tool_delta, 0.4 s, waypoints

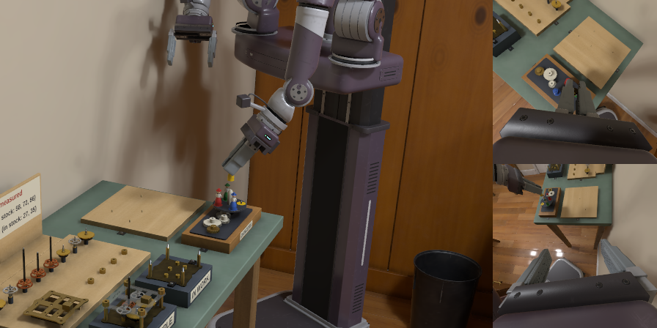R -114 498 2085, -4 73 -68, -100 4 9, 94. L 5 642 1701, -61 78 -14, -22 0 98, 11. Base. Camera 779, 2 35 94, 100 -6 0

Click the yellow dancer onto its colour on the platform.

R501500501500500500500 L454489516502500497495 B500500500
